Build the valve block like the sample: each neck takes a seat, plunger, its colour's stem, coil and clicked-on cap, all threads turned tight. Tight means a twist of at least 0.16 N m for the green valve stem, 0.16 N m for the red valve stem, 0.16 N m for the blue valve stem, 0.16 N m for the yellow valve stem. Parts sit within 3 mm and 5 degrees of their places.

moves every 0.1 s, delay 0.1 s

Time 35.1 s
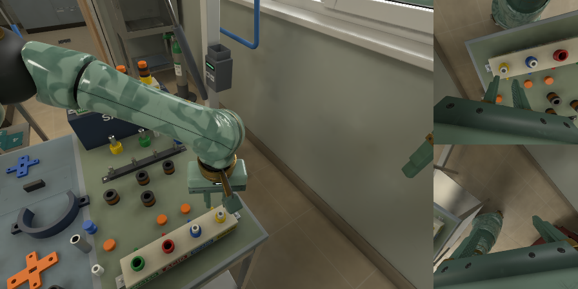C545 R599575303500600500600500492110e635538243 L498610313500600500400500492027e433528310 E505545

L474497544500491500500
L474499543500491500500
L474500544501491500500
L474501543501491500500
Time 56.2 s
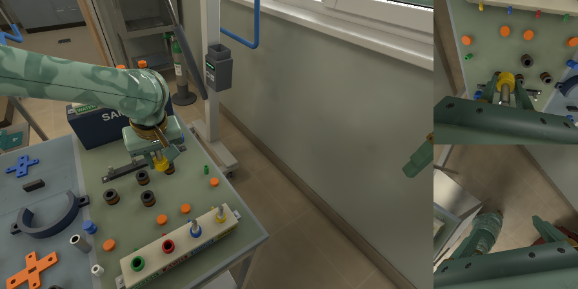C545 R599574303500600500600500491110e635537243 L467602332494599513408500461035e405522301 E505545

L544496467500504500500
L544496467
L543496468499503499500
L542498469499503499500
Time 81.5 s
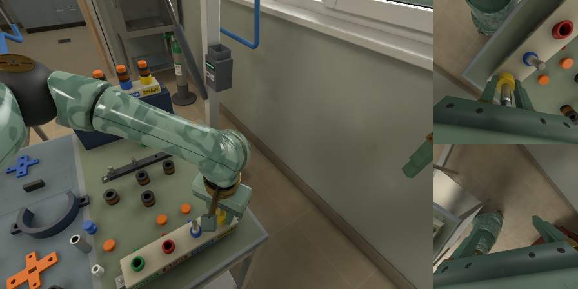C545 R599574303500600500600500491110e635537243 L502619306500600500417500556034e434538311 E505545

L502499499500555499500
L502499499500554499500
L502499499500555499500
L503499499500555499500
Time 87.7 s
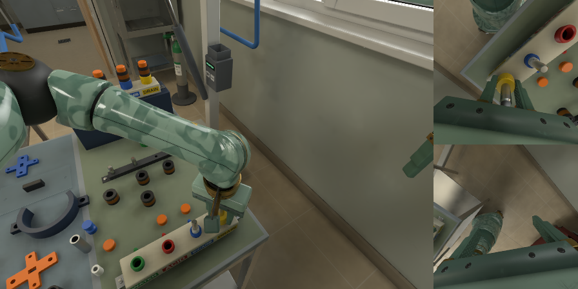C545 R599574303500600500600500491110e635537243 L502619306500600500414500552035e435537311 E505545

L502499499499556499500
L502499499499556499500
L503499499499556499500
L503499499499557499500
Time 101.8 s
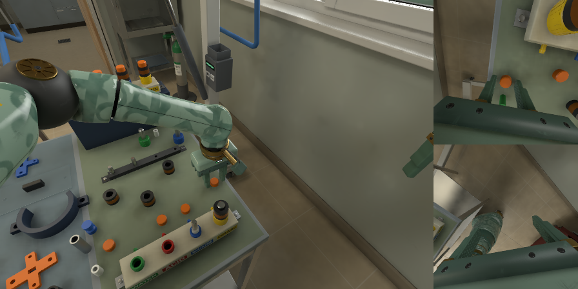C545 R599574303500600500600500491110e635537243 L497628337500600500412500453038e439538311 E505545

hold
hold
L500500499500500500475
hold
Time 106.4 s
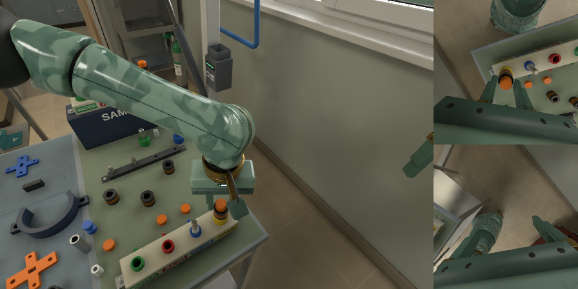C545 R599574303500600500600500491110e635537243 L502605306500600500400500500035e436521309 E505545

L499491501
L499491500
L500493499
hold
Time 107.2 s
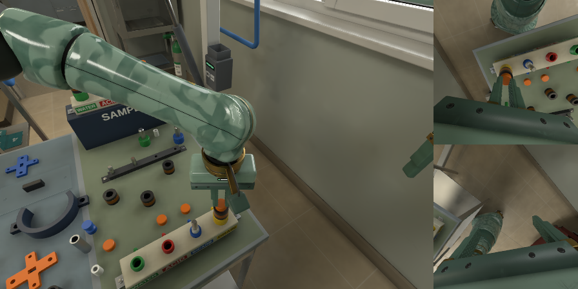C545 R599574303500600500600500491110e635537243 L502602306500600500400500500013e435519308 E505545

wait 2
L499501500
L499503500
L500506500
L500507500
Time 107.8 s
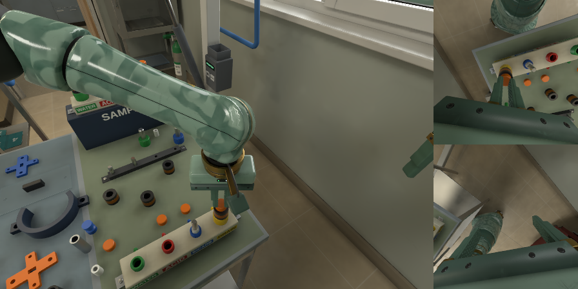C545 R599574303500600500600500491110e635537243 L502603306500600500400500500013e435519308 E505545

L500508500
L500511500
L500511500
hold
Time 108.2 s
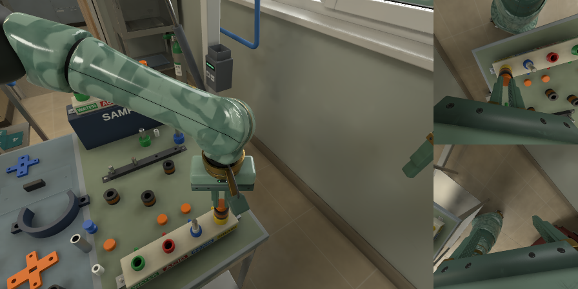C545 R599574303500600500600500491110e635537243 L502603307500600501400500500013e436520309 E505545

hold
L500502500
L500494500
L500485501
L500479502
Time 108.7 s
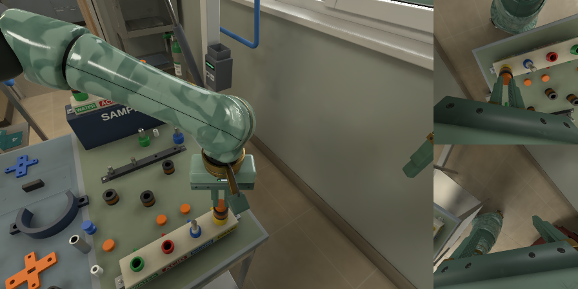C545 R599574303500600500600500492110e635537243 L502601306500600500400500500013e435519308 E505545

L500483502
L500489504
hold
hold
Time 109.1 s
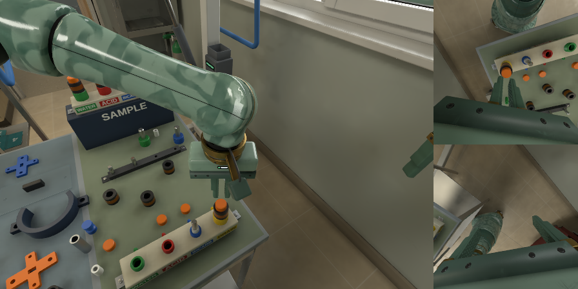C545 R599574303500600500600500491110e635537243 L502595308500600500400500500013e434515307 E505545

L500499499
hold
B500500501
B499499509
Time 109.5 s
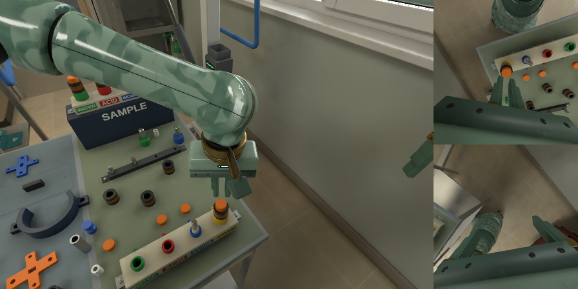C545 R599574303500600500600500491110e635537243 L502595308500600500400500500013e434515307 E505545

B498498525
B496497542
B495497556
B494496564
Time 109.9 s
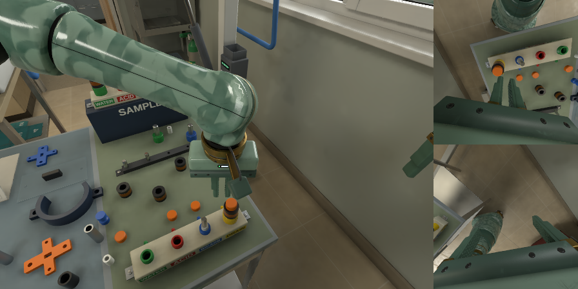C545 R599574303500600500600500492110e635537240 L502595308500600500400500500013e436515308 E505545

B494495566
B494495564
B495496555
B496497544
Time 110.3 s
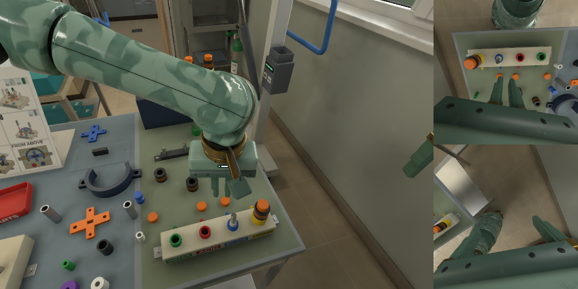C545 R599574303500600500600500491110e635537240 L502595308500600500400500500013e436515308 E505545

B498498527
B499500510
hold
hold
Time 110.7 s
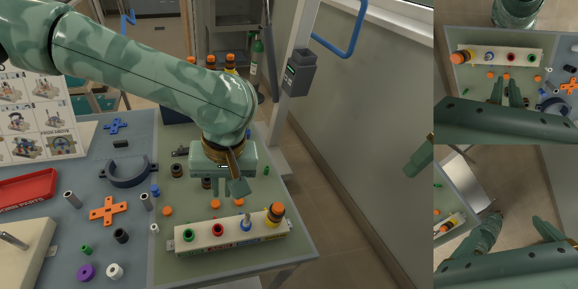C545 R599574303500600500600500491110e635537243 L502595308500600500400500500013e434515307 E505545

hold
hold
L489504498500498500516
L476510496500497500500
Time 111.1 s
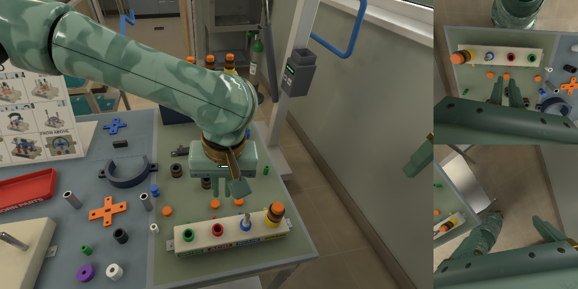C545 R599574303500600500600500491110e635537243 L502595308500600500400500500013e434515307 E505545

L462515495500496500500
L454518493500496500500
L451520492500496500500
L450522492500496501500
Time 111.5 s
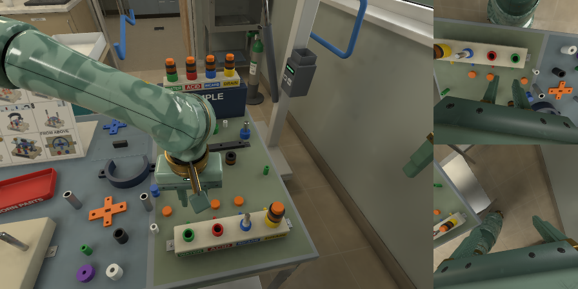C545 R599574303500600500600500492110e635537243 L485602306501600501400501494029e421517305 E505545

L451523493500496501500
L455524493500496500500
L467526495500496500500
L480526497
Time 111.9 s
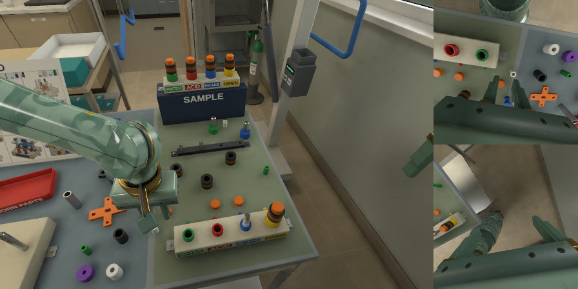C545 R599574303500600500600500492110e635537243 L465612303501600501401501488029e402524300 E505545

L491521498
L498514499
L500507500
hold
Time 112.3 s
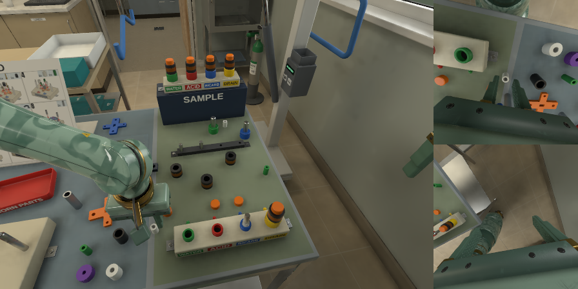C545 R599574303500600500600500491110e635537243 L462621302500600501401500487029e398530299 E505545

hold
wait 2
L500505500
L500510500
L500510500
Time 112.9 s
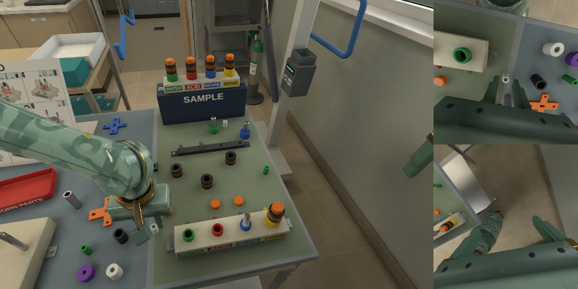C545 R599574303500600500600500491110e635537243 L462622302500600501401500487029e399531299 E505545

L500506500
L500502500
hold
L500500499
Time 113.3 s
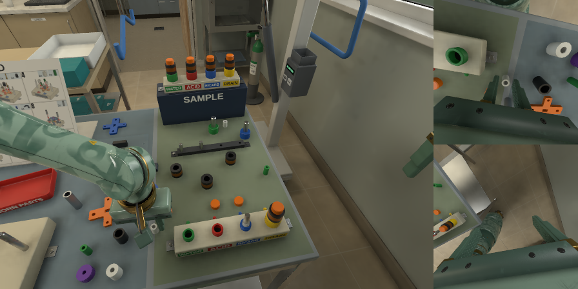C545 R599574303500600500600500492110e635537243 L462625303500600501401500487029e399533300 E505545

L500500499500500500478
hold
hold
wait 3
L500486500
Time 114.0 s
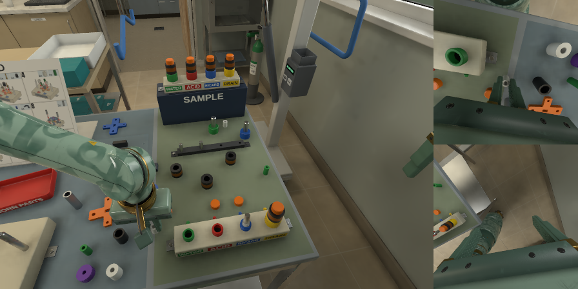C545 R599574303500600500600500491110e635537243 L462625302500600501401500487015e399533300 E505545

L501472500
L510461498500503500500
L521459497499505500500
L536470496499506501500
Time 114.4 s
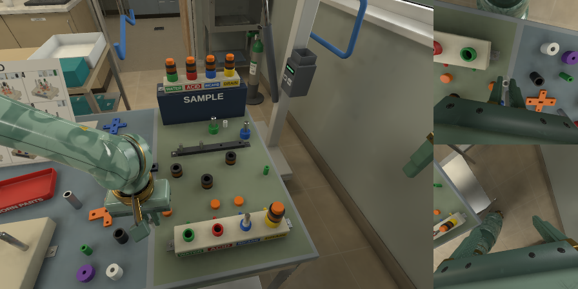C545 R599574303500600500600500491110e635537243 L464615302500600501401501488015e399526299 E505545

L549485495500506501500
L556495495500507500500
L556502495500507499500
L549506495500507499500
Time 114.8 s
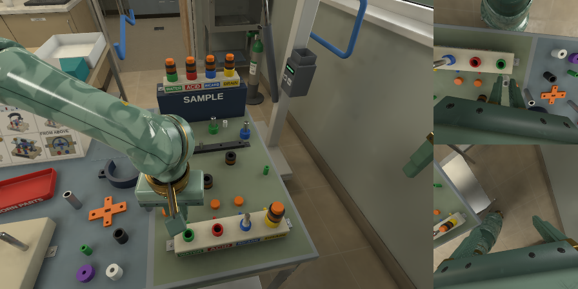C545 R599574303500600500600500491110e635537243 L482606300499600500400499498015e418519305 E505545

L539509496500507499500e538513508
L524511498500507499500e520516506
L511511499500506499500e508515504
L503508499500504499500e501508502
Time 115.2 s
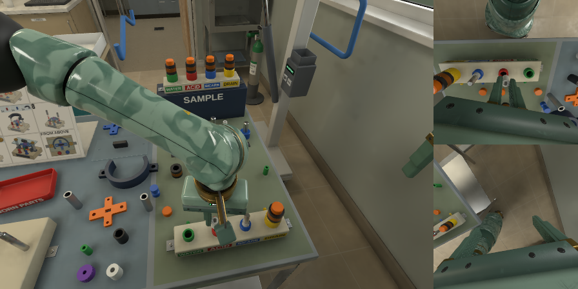C545 R599574303500600500600500492110e634537243 L499610299499600500400499508015e435523309 E505545

hold
hold
L499500500
hold
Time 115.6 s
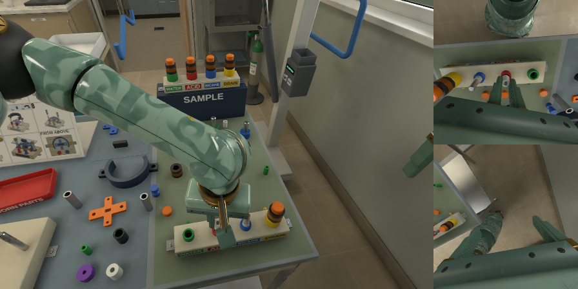C545 R599574303500600500600500491110e635537243 L500611299500600500401500512015e436525310 E505545

hold
hold
hold
L500501500
L499502500
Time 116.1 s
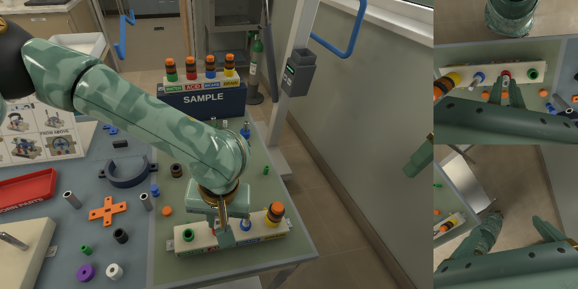C545 R599574303500600500600500491110e635537243 L500612299500600500401500512015e436525309 E505545

L499503500
L500504500
L500505500
L500504499
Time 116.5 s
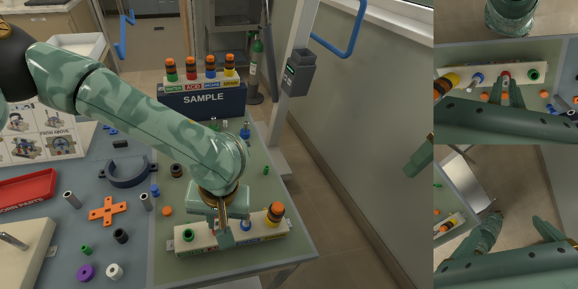C545 R599574303500600500600500491110e635537243 L500613299500600500401500512015e436526310 E505545

L500504500
L500504500
L500504499
L500504499
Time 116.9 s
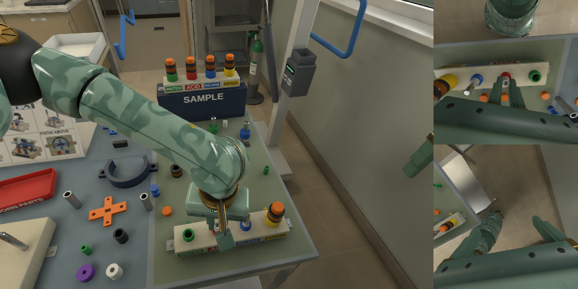C545 R599574303500600500600500491110e635537243 L500615299500600500401500512015e436528310 E505545

hold
hold
L499500500
hold
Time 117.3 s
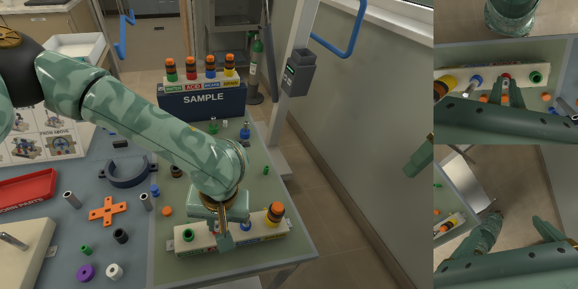C545 R599574303500600500600500491110e635537243 L500616299500600500401500512015e436529310 E505545

hold
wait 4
L499500500500500500513
hold
hold
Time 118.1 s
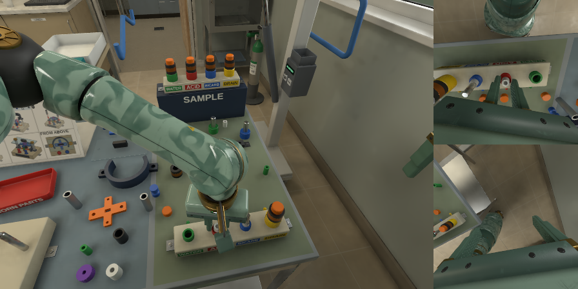C545 R599574303500600500600500491110e635537243 L500616299500600500401500512028e436529310 E505545

hold
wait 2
L499490502500499500500
L496480508500497500500
L490481523500496500500
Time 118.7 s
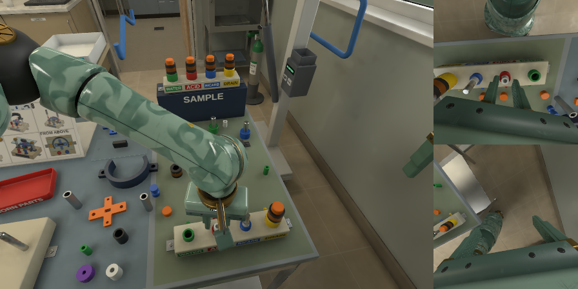C545 R599574303500600500600500491110e635537243 L499614300500600500401500510028e436528310 E505545

L484487537500495500500
L480493545500495500500
L480497547500495500500
L479500547500495500500
